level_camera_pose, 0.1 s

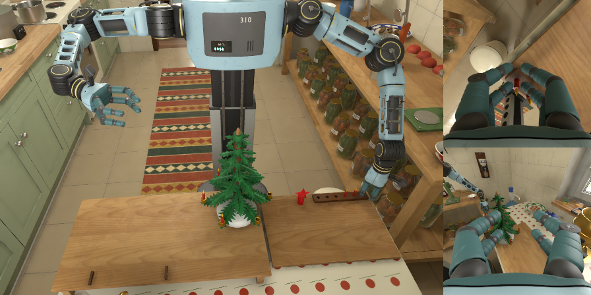R -262 469 669, 88 21 -42, -43 0 -90, 50, tips 19 -33 131, 19 33 131, -19 33 131, -19 -33 131. L 529 900 725, 0 100 1, -65 0 -76, 12, tips 19 13 131, 19 -15 132, -19 -14 131, -19 14 131. Base. Camera 948, -2 67 74, 100 2 0
R435617417588521458457500410050t500500500i500500500m500500500r500500500 L632725431500600501435500424012t500500500i500500500m500500500r500500500 B500500500

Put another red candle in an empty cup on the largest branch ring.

Rm500499499 L632725431500600501435500424005t500497499i500505499m500505499r500495499
